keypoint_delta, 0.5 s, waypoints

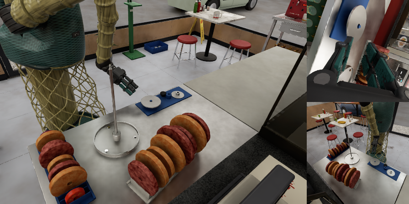R -93 639 955, 76 48 -44, 37 -87 -31, 32. Camera 744, 3 60 80, 100 -5 0

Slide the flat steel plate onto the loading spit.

R509562552521447468502437486
